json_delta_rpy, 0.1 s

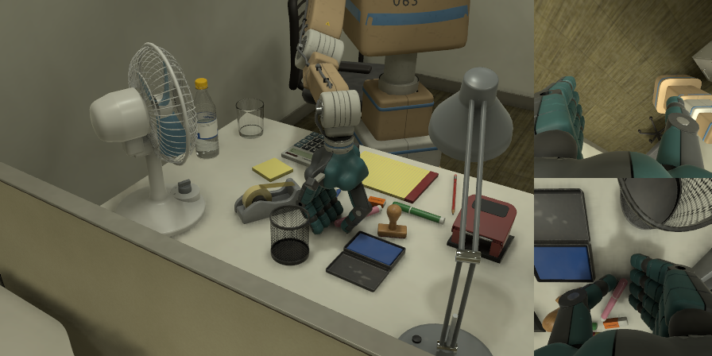R 673 -394 27, 1 1 -100, -73 -68 -2, 24, tips 0 -26 180, 43 24 183, 14 24 183, -14 24 183, -43 24 183. L 472 701 325, 0 0 -100, 0 -100 0, 156, tips 0 97 180, 43 -93 183, 14 -93 183, -14 -93 183, -43 -93 183. Camera 1710 -717 815, -84 14 -53, 18 98 -3

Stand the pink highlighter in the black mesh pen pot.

{}
